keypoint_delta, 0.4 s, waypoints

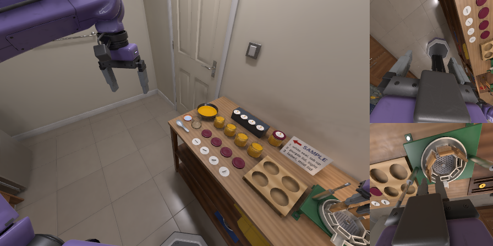R 603 539 124, 0 100 1, 55 1 -84, 22. L -178 225 385, 0 100 0, 99 0 -11, 94. Base. Camera 707, 0 71 70, 100 0 0

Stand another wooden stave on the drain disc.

R504486411512501505489501494 L500500500 B500500500
